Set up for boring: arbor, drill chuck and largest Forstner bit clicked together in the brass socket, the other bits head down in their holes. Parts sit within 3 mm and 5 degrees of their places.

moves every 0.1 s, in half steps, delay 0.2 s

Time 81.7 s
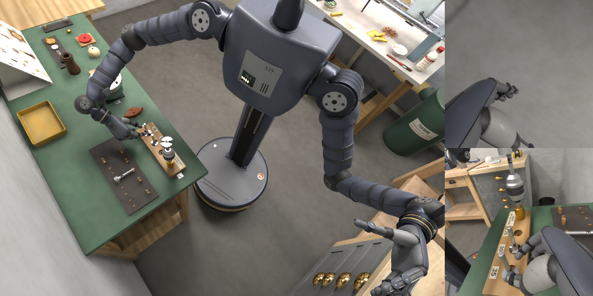C562 R443722383560573533547501412013t516528625i516566626m507544569r490540561l478540556e439660448 L585612257400496505504523597096t515512623i521394624m504394625r487393622l472396602e628687323

R491484457479496533500r500500502
R491486453478496532500m499500502r500500502
R491488448478496532500m499500502r500500502l501500501
R490490447478496532500m500500502r500500502
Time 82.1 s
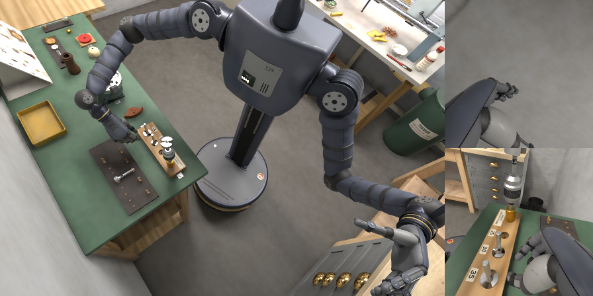C562 R440719375539590522550499414011t515529625i515565626m507544571r490540564l478540558e438656452 L585612257400496505504523597096t515512623i521394624m504394625r487393622l472396602e628687323

R491492444478496532500m500500502
R490496442478496532500l500499501e504512491
R492496441478496532500
R491498444478498532500
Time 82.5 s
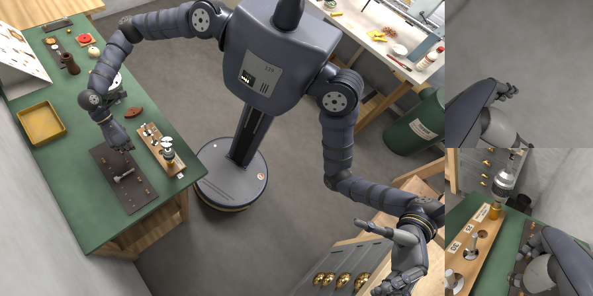C562 R437718363516598508554498416011t515529625i515565626m506543574r490540566l479540559e437655451 L585612257400496505504523597096t515512623i521394624m504394625r487393622l472396602e628687323

R492500446479496533500
R493502447479496533500
R494504449476496533500
R494506454476496533500
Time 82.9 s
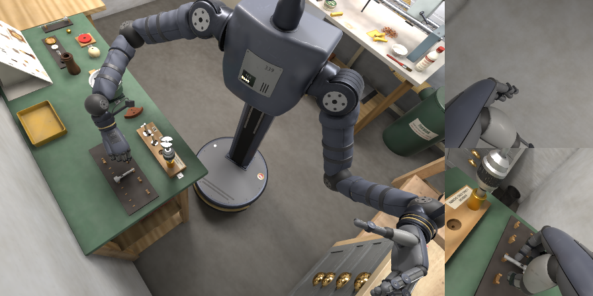C562 R434717350492599492557498418011t515529625i515565626m506543574r490540566l478539560e438658448 L585612257400496505504523597096t515512623i521394624m504394625r487393622l472396602e628687323

R494510463479496533500
R495514469480496531500
R498518479481496528500
R498518488482498525500
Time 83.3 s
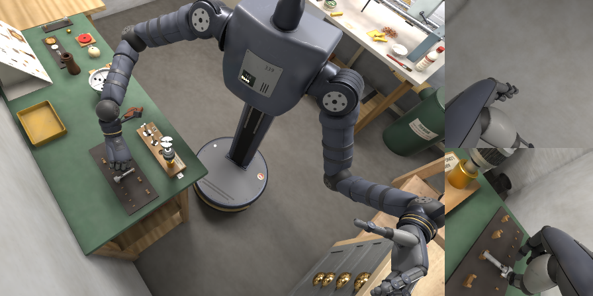C562 R432719340469592476559499419011t515529625i515565626m506543574r490540566l478539560e439661446 L585612257400496505504523597096t515512623i521394624m504394625r487393622l472396602e628687323

R499514494488498520500
R501508497493498513500
R502504499
R500502500498500501500
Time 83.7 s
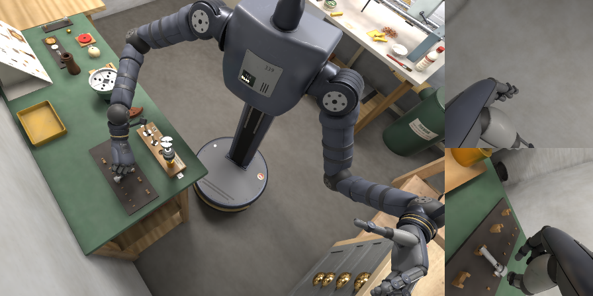C562 R431721337456583466561500421011t515529625i515565626m506543574r490540566l478539560e442665448 L585612257400496505504523597096t515512623i521394624m504394625r487393622l472396602e628687323

hold
hold
R497522499
R495542498
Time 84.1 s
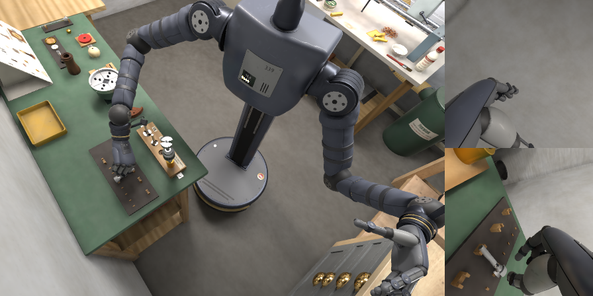C562 R431722336455582465561500421011t515529625i515565626m506543574r490540566l478539560e443665448 L585612257400496505504523597096t515512623i521394624m504394625r487393622l472396602e628687323

R495546498
R495534498
R497526499
R499518498
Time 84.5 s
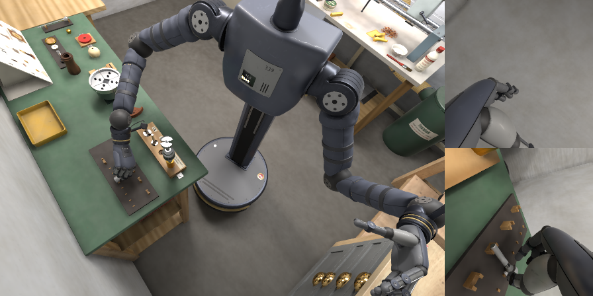C562 R430729336455582465561500421011t515529625i515565626m506543574r490540566l478539560e444668447 L585612257400496505504523597096t515512623i521394624m504394625r487393622l472396602e628687323

R499512498
R499506498
R500502500
hold
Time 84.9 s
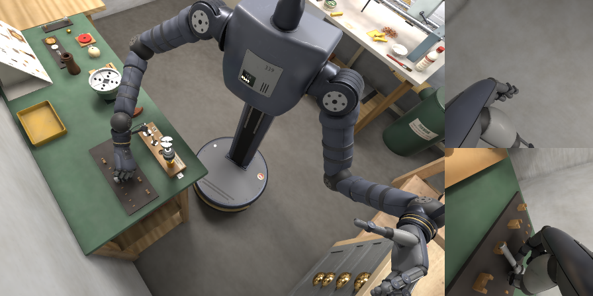C562 R429733336455582465561500421011t515529625i515565626m506543574r490540566l478539560e445669445 L585612257400496505504523597096t515512623i521394624m504394625r487393622l472396602e628687323

Rt500506500i501495500
Ri501494500
Rt500506500i501494500
Rt500506500i501494500
Rt500506500i501494500
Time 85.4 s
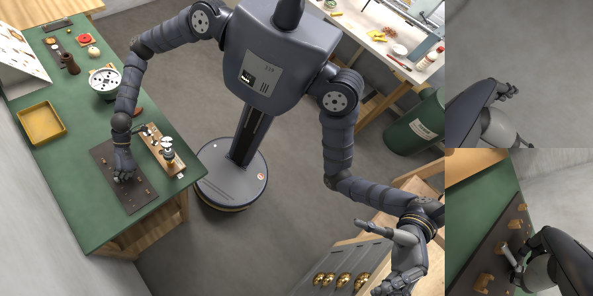C562 R429733336455582465561500421005t515533625i516561626m506543574r490540566l478539560e445670445 L585612257400496505504523597096t515512623i521394624m504394625r487393622l472396602e628687323

Rt500503499i500496499
Rt500505498i500494498m500500499r500500499l501500499
Rt501510496i501490496m500500497r500500497l501500497
R500498500
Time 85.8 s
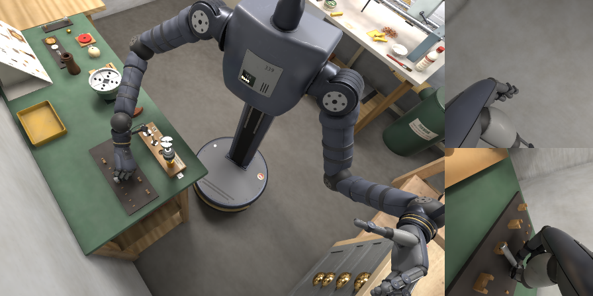C562 R429733336455582465561500421000t515536625i516558627m506544574r490540566l478539560e445670445 L585612257400496505504523597096t515512623i521394624m504394625r487393622l472396602e628687323

R500490500t501511497i502490497m500500497r500500497
R500480500t501510497m500500497r500500497l501501497
R500476500503500496500m500500497
R500476500506502490500m500500497r500500497
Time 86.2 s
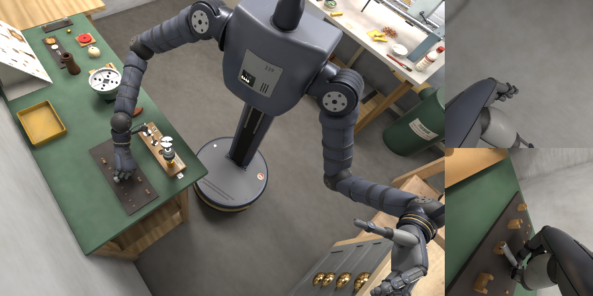C562 R429732336455582465561500421000t515537625i516557626m506544571r490540563l479539557e445669446 L585612257400496505504523597096t515512623i521394624m504394625r487393622l472396602e628687323

R503476501511502483500m500500497r500501497l500500498e481480490
R507478505517502476500
R512478510518502470500m500500497r500501497l500500498
R519478515519504467500
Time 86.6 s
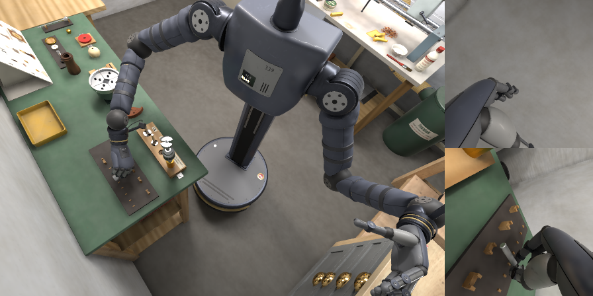C562 R430728336460586469560499420000t515537625i517557626m506544567r490540560l479540554e443667445 L585612257400496505504523597096t515512623i521394624m504394625r487393622l472396602e628687323

R524478519521504467500
R527482522521504467500m500501498r500501499l500501499
R531484524522504468500
R534486525522502468500
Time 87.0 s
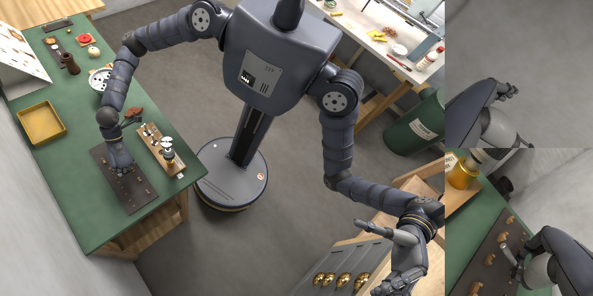C562 R434723340480597483558497419000t515537625i517557626m506544565r490541557l479540552e440663442 L585612257400496505504523597096t515512623i521394624m504394625r487393622l472396602e628687323

R535488529521502467500i501490496r499501499l500501499
R538490530521504467500
R537490532521504467500
R539492531521504467500
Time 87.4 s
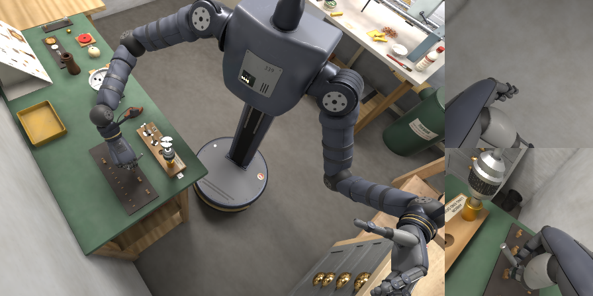C562 R442721346504600499556497417000t515537625i516557626m506545563r490542557l478541551e439662441 L585612257400496505504523597096t515512623i521394624m504394625r487393622l472396602e628687323

R536494531522504468500
R538498530522502468500
R537500528521502467500
R535502527521504467500
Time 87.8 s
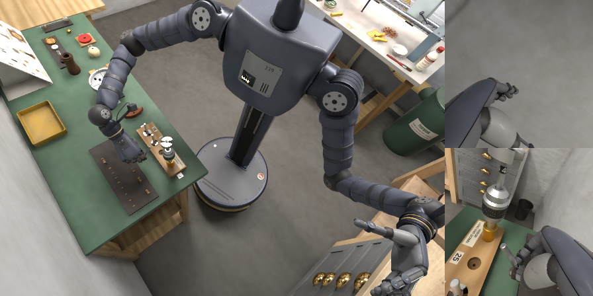C562 R451719353528595514552497415000t515537625i516557626m506545563r490542556l478542551e439662442 L585612257400496505504523597096t515512623i521394624m504394625r487393622l472396602e628687323

R531504524521504467500
R527508522521502467500
R521510518522502468500
R515514512519502472500
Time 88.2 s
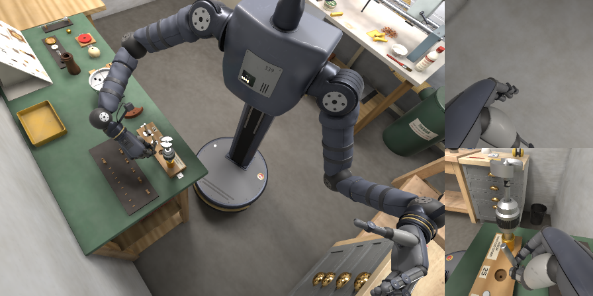C562 R459719359548584525550497413000t515537625i516557626m506545563r490542556l478542551e440664441 L585612257400496505504523597096t515512623i521394624m504394625r487393622l472396602e628687323

R508514507517502476500
R505514504514502479500
R502514504510502484500
R501514502506502490500
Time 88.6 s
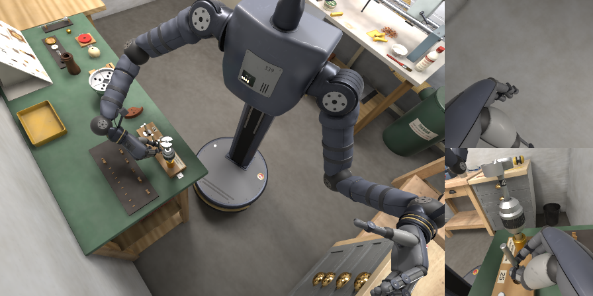C562 R464721363567565536548499412000t515537625i516557626m506545563r490542556l478542551e442668437 L585612257400496505504523597096t515512623i521394624m504394625r487393622l472396602e628687323

R500508500
hold
hold
R503506501501500502500
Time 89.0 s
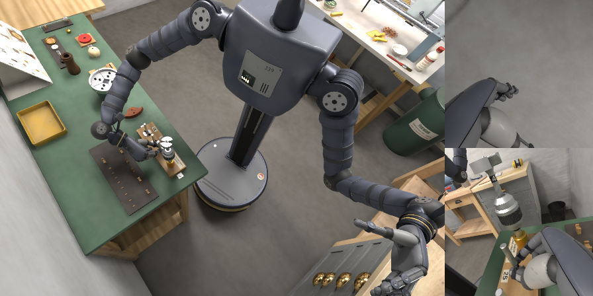C562 R464723363573557538546500411000t515537625i516557626m506545563r490542556l478542551e443671434 L585612257400496505504523597096t515512623i521394624m504394625r487393622l472396602e628687323

R503512501
R503516501501500502500
R500514500
R500514500
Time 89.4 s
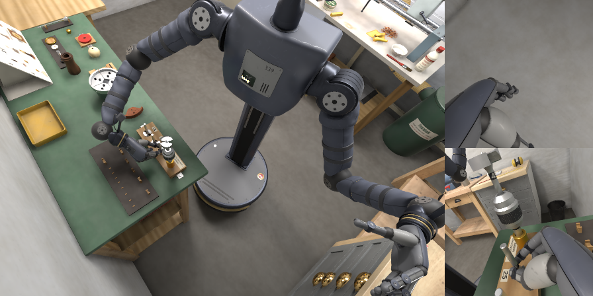C562 R464724363572558539547501411000t515537625i516557626m506545563r490542556l478542551e443671433 L585612257400496505504523597096t515512623i521394624m504394625r487393622l472396602e628687323

R500512500
hold
hold
hold
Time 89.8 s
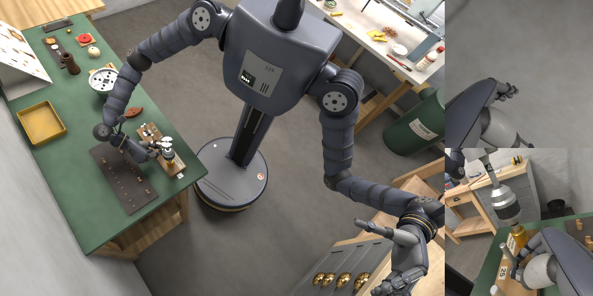C562 R464727363572558539546501411000t516537625i516556626m506545563r490542556l478542551e444672432 L586612257400496505504523597096t515512623i521394624m504394625r487393622l472396602e628687323

R500504500496500509500t501511497i502489497r500501500
R500502500490498516500
R501500502488498520500
R501502502488500520500t499511496i501489496
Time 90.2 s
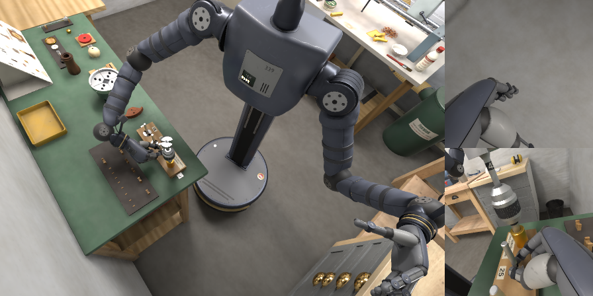C562 R464727363569562537547501412000t517537625i517556626m506545563r490543556l478542551e444671433 L585612257400496505504523597096t515512623i521394624m504394625r487393622l472396602e628687323

R499512503
R496524502497500504500
R495530503
R493532504
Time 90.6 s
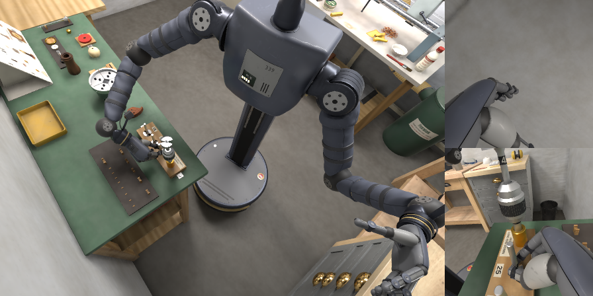C562 R464728363563571533547500412000t518537625i516556626m506545563r490543556l478542551e443669437 L586612257400496505504523597096t515512623i521394624m504394625r487393622l472396602e628687323

R491534505
R489538506
R490538507
R490536507
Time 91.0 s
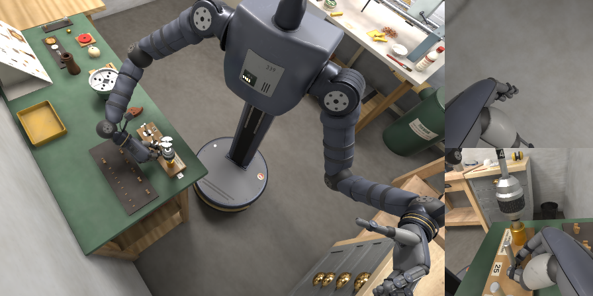C562 R464730363563570532547498412000t519535625i518554625m506545563r490543556l478542551e444671436 L587612258400496505504523597096t515512623i521394624m504394625r487393622l472396602e628687323

R495522507
R497510506
R497508504
hold
